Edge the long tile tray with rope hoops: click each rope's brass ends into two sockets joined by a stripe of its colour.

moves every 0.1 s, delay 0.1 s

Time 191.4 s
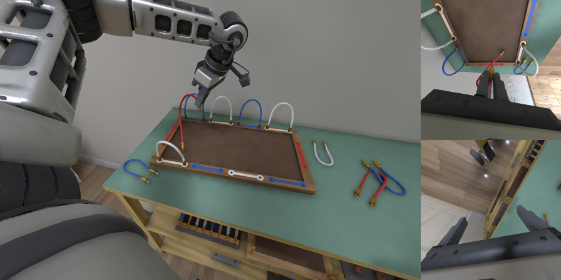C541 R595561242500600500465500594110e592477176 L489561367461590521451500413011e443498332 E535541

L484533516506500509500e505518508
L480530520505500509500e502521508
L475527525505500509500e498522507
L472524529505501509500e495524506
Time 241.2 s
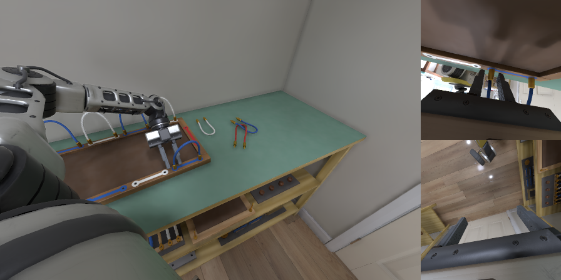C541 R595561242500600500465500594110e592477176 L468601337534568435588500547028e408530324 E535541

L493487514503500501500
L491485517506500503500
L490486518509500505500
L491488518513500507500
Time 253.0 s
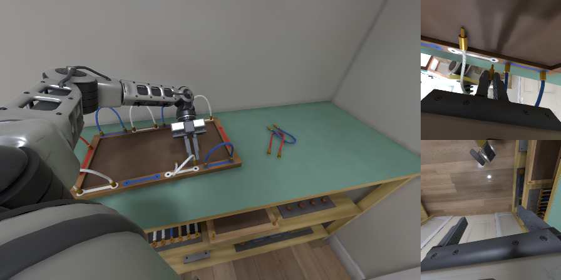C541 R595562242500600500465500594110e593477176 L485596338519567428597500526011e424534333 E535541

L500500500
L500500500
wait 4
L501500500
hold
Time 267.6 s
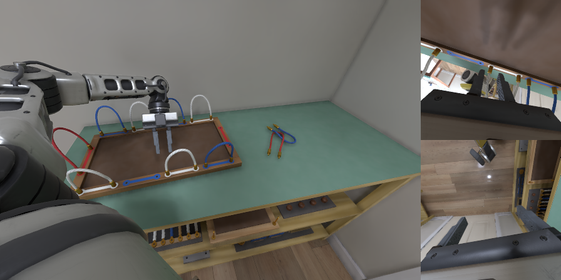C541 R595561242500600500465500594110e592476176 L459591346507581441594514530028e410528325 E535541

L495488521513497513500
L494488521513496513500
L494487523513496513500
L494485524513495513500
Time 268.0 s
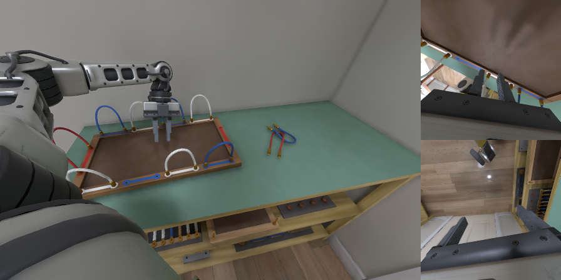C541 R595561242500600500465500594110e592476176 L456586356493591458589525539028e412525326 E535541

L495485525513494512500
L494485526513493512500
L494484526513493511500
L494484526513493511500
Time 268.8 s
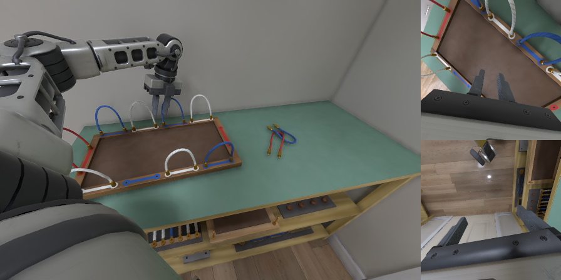C541 R595561242500600500465500594110e592476176 L451572378467594492568530567028e420519330 E535541

L494487526515493509500e510493504
L494490525515493508500e509497504
L494494525516494508500e509497504
L494496526516494508500
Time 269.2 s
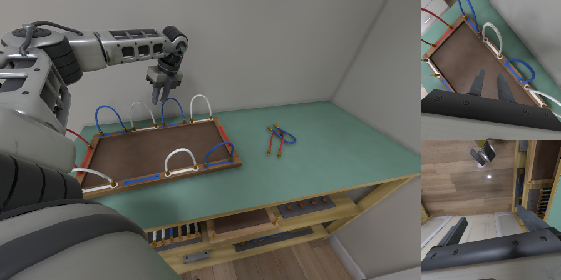C541 R595561242500600500465500594110e592476176 L449567389455589509557521579028e424516332 E535541

L495498526516494508500
L495500525516494507500
L495500523515495506500
L495500520513496505500
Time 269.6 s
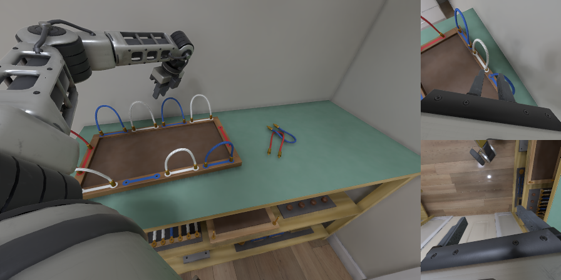C541 R595561242500600500465500594110e592476176 L446567400444579524548507587028e428516334 E535541

L496500514510497504500
L498500508506499502500
L500500504
L500500501501500500500
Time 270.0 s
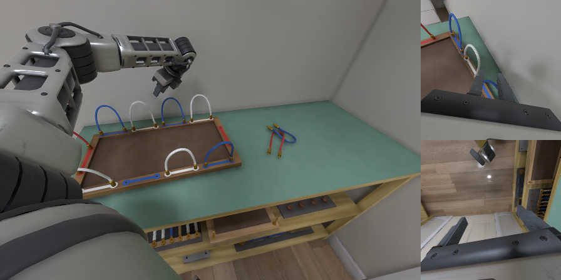C541 R595561242500600500465500594110e592476176 L445567404441575530546500589028e430517334 E535541

hold
hold
B500500499
B500500493
B500500483
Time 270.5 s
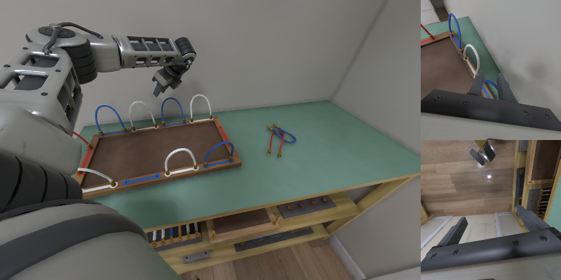C541 R595561242500600500465500594110e592476176 L445567404441574531546500589028e430517335 E535541

B500500470
L502500500 B500500458
R500500499 B500500447
B500500439
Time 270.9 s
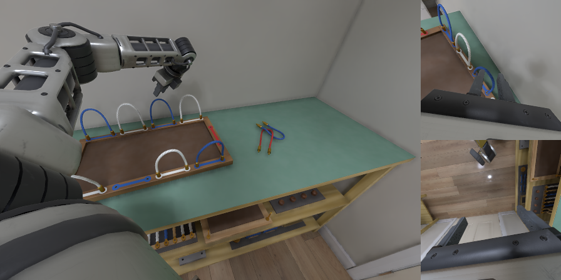C541 R595561242500600500465500594110e591476174 L446567404441574531546500589028e433517336 E535541

R500500499 L501500500 B500500432
B500500426
B500500423
B500500423
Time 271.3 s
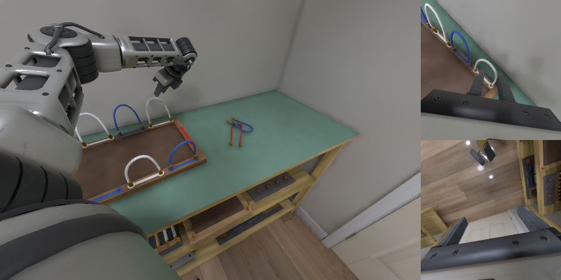C541 R595561242500600500465500594110e590476173 L446567404441574531546500589028e434517336 E535541

L500500500 B500500424
B500500427
B500500433
B500500441
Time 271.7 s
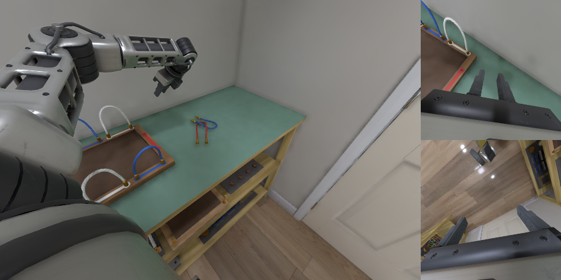C541 R595561242500600500465500594110e591476173 L446567404441574531546500589028e433517336 E535541

R500500500 L499500500 B500500450
B500500460
L498500500 B500500472
R500500501 B500500484
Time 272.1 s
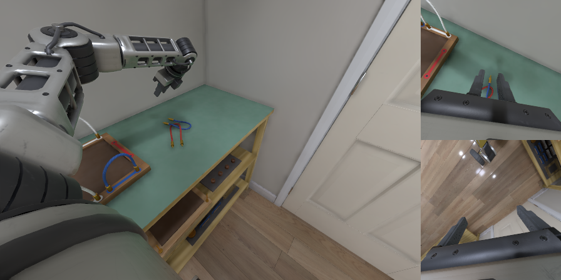C541 R595561242500600500465500594110e592477175 L446567404441574531546500589028e431517335 E535541

L498500500
hold
hold
L500500500
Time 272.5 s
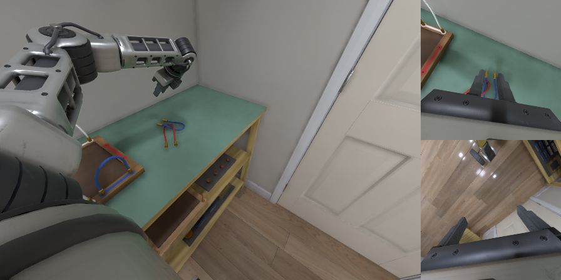C541 R595561242500600500465500594110e592476176 L445567404441574531546500589028e430517334 E535541

hold
hold
L499506501
L497514501500499500500
L495526502
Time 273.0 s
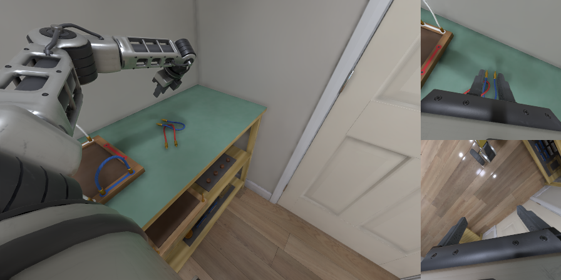C541 R595561242500600500465500594110e592476176 L445570404441574530545500589028e430518335 E535541

L493535503500498500500
L492540504500498500500
L493542504500498500500
L492542504500498500500
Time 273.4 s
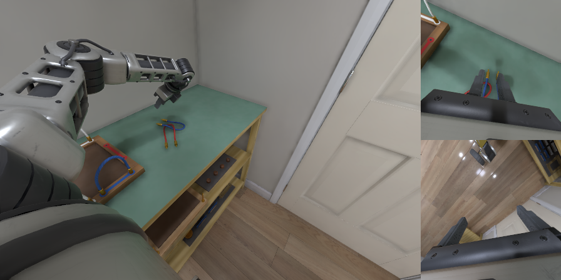C541 R595561242500600500465500594110e592476176 L442584406440574529543500590028e431523336 E535541

L492542503500498500500
L493540503
L493536503500499500500
L495528503
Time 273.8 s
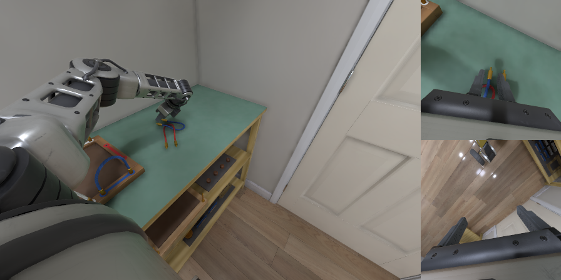C541 R595561242500600500465500594110e592476176 L438603407439574527540500591028e436533337 E535541

L496520502
L498512501
L499506501
L500502500
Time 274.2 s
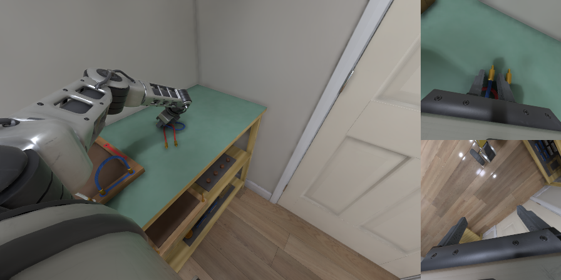C541 R595561242500600500465500594110e592476176 L437609408439574527540500592028e439536338 E535541

L500500500
hold
hold
L500500500500499500472
hold
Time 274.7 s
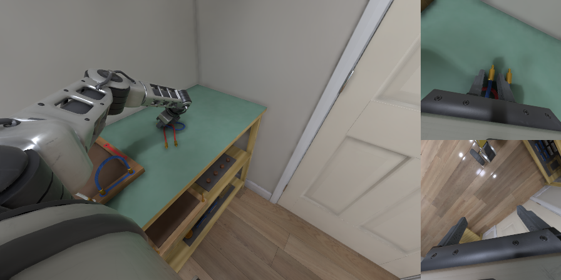C541 R595561242500600500465500594110e592476176 L437609408439574527540500592026e439536338 E535541

L500500500500500500500
hold
hold
hold
L500497500
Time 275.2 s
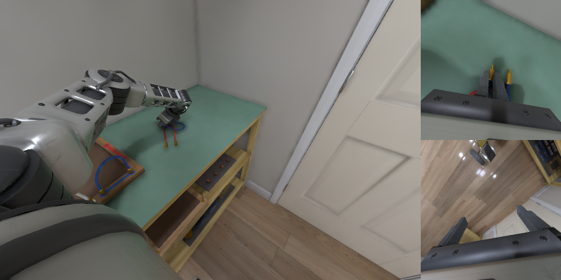C541 R595561242500600500465500594110e592476176 L437609408439574527540500592010e439536338 E535541

L500494500
L500488500
L500482500499500499500
L500474500498501497500e490483499
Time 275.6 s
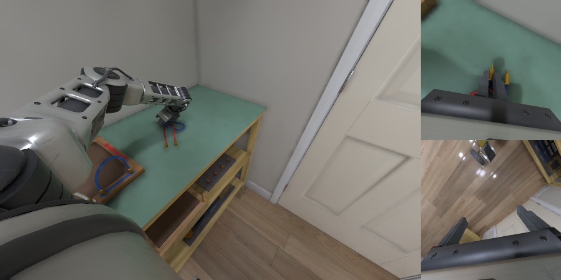C541 R595561242500600500465500594110e592476176 L437604408439575526540500592010e437534337 E535541

L500467500496501495500
L499460500495502493500
L500455500494503490500
L500451500492503488500
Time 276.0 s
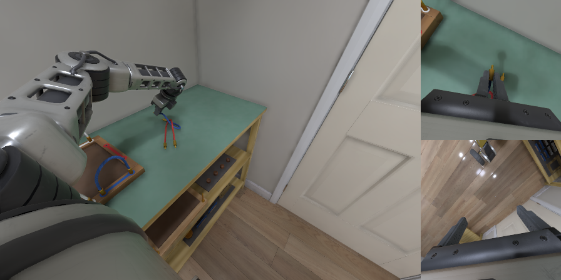C541 R595561242500600500465500594110e592476176 L437588408448583523543502590010e430525335 E535541

L500450500491504487500
L501452499490505486500
L503455497490507486500
L507462495490509488500
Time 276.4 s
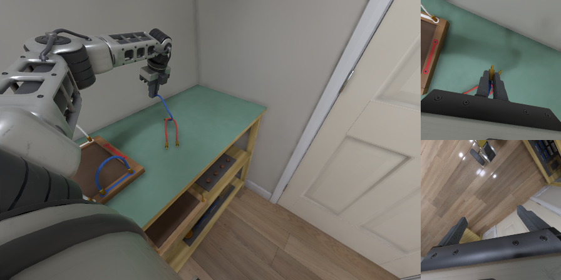C541 R595561242500600500465500594110e592476176 L438567408468594513551505586010e427518334 E535541

L510469492490510490500
L513476490491512492500
L515482487491513493500
L517489485491515495500
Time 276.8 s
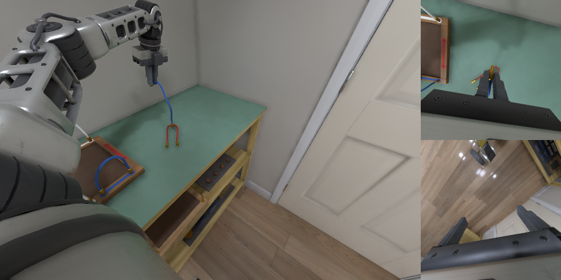C541 R595561242500600500465500594110e592476176 L443556403482598504566509575010e429514334 E535541

L520494483491517496500
L521497482491517497500
L521497482491517496500
L521497482492517496500
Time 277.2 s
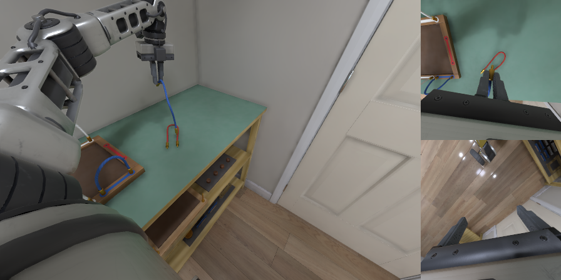C541 R595561242500600500465500594110e592476176 L452554396488599495583513554011e430514334 E535541

L521497482492517495500
L521498481492518495500e501496499
L521497482493518494500e501497500
L521497482493517494500e502500501
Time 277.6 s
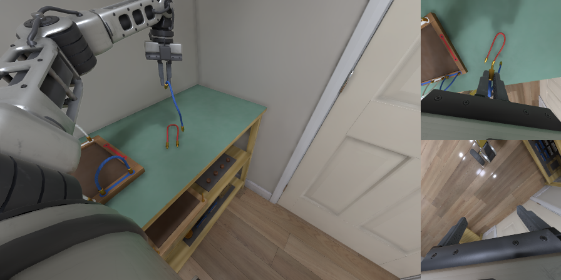C541 R595561242500600500465500594110e592476176 L461553388493599486595511529011e430513334 E535541

L520497482493516494500e502501501
L519498484494515494500
L516498486495513494500
L513498489496510495500
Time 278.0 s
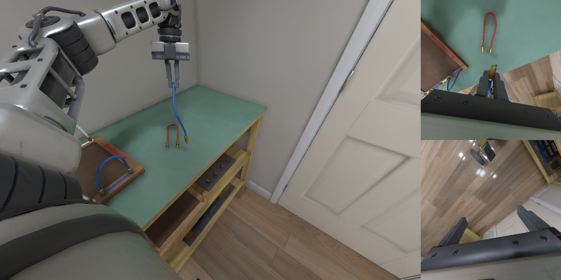C541 R595561242500600500465500594110e592476176 L469552381497598479600504506011e431513334 E535541

L510498492496508497500
L507499494497506498500
L504499496499504498500
hold
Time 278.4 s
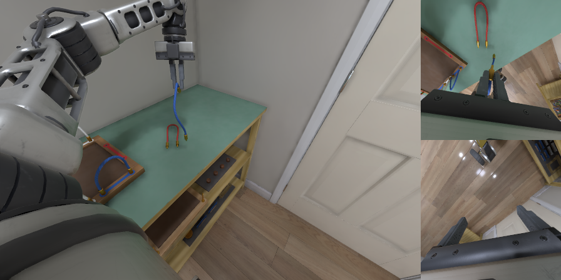C541 R595561242500600500465500594110e592476176 L472551378499597475600500496011e431514334 E535541

L500500500
hold
hold
hold
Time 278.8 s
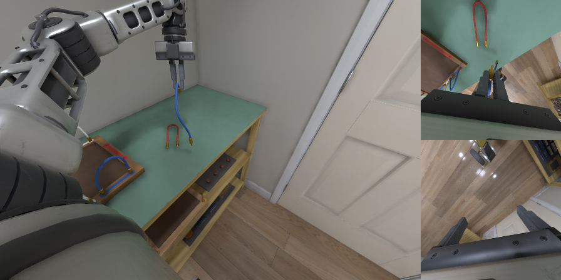C541 R595561242500600500465500594110e592476176 L472551378499597475600500496011e431514334 E535541

B500500502
B500500508
B500500517
L500500500 B500500527
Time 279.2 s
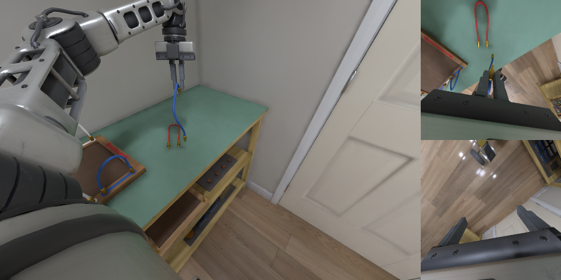C541 R595561242500600500465500594110e592476176 L472551378499597476600500496011e431514334 E535541

L499500500 B500500537
R500500501 B500500546
B500500554
L499500500 B500500560
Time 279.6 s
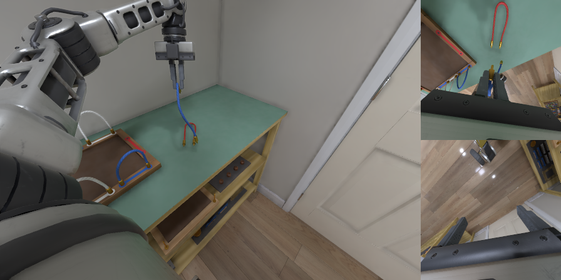C541 R595561242500600500465500594110e592476176 L472551378499597476600500496011e431514334 E535541

B500500567
B500500572
R499500501 B500500576
B500500579
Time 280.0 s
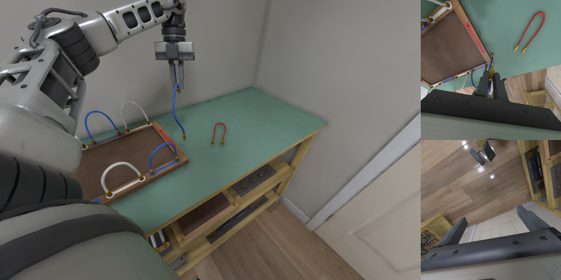C541 R595561242500600500465500594110e592476177 L472551378499597476600500496011e431514334 E535541

L499499500 B500500581
B500500581
B500500580
B500500579
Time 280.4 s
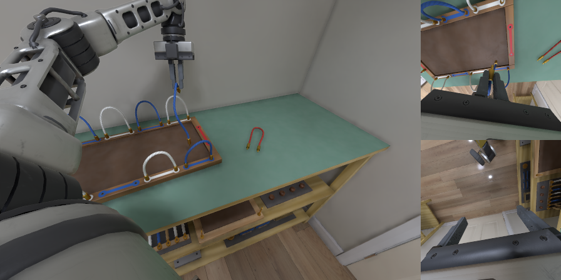C541 R595561242500600500465500594110e592476177 L471551378499597476600500496011e431514334 E535541

B500500576
B500500572
B500500566
L501500500 B500500560
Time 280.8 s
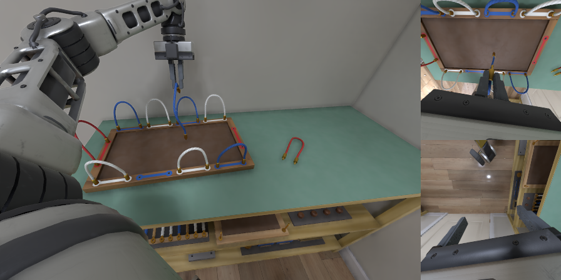C541 R595561242500600500465500594110e591476174 L471551378499597476600500496011e434514336 E535541

R500500499 B500500552
B500500544
L501500499 B500500536
B500500527
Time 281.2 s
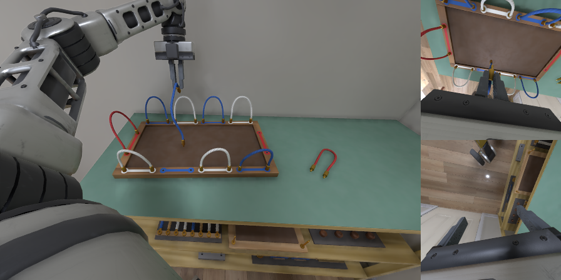C541 R595561242500600500465500594110e592476176 L472551378499597476600500496011e431514334 E535541

R501500500 L501500500 B500500517
R501500499 B500500507
L501500500
L501500500
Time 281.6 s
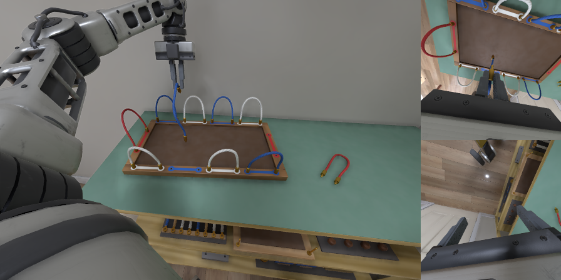C541 R595561242500600500465500594110e592476176 L472551378499597475600500496011e431514334 E535541

hold
hold
hold
hold
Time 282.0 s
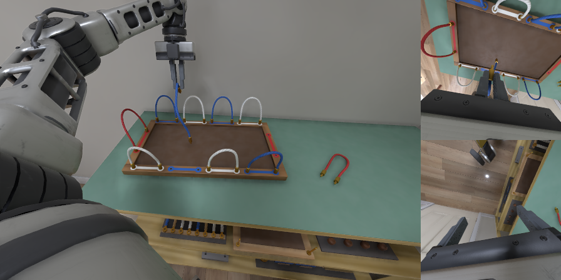C541 R595561242500600500465500594110e592476176 L472551378499597475600500496011e431514334 E535541

L500503500499500500500
L500507499498500500500
L500512498496500500500
L501518497494500500500
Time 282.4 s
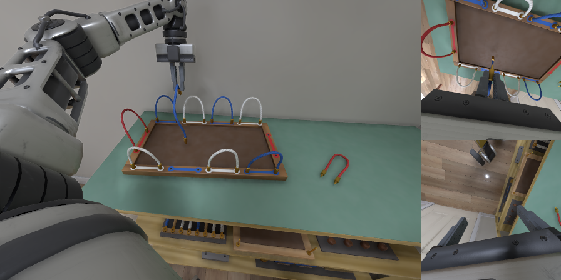C541 R595561242500600500465500594110e592476176 L472554378499596472600500496011e432515335 E535541

L501525497492500500500
L501530496490500501500
L500534492489500501500
L499535489488501500500
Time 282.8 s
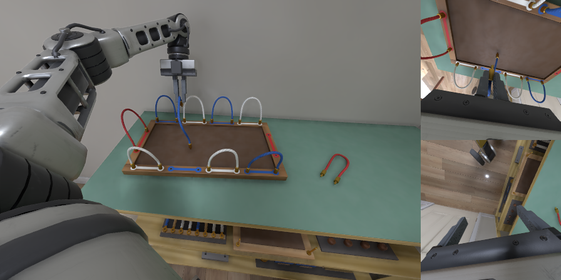C541 R595561242500600500465500594110e592476176 L472567375498591459600501496011e435520337 E535541

L498533483488501500500
L496530477488500500500
L493526471488500501500
L491522466488500501500
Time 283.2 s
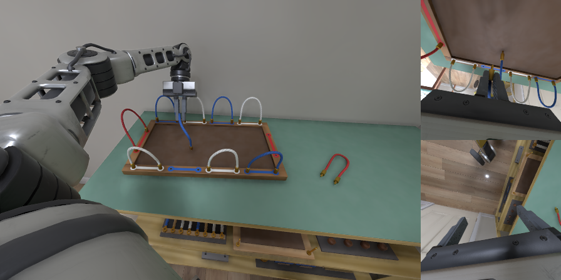C541 R595561242500600500465500594110e592476176 L471580366497582443600500495011e434528337 E535541

L490519462488500500500
L490518460489500500500
L490517461490500500500
L492517465492499500500
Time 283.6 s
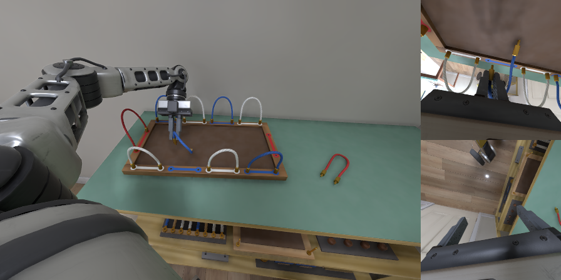C541 R595561242500600500465500594110e592476176 L467588349497572431600500495011e424532333 E535541

L494515472494499500500
L496513478496500500500
L497511484
L499509490499500500500
